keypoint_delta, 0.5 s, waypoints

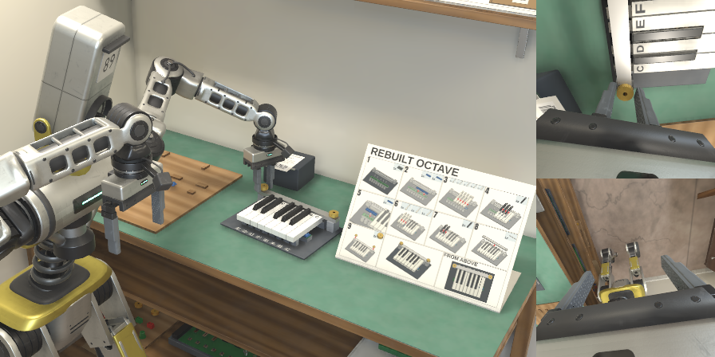R -221 692 1132, 0 100 0, -51 0 -86, 110. L 7 969 1844, -1 100 0, -82 -1 -58, 31. Base. Camera 1033, 1 46 89, 100 -2 0

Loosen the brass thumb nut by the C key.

L500500499498501556503501447 B500500500
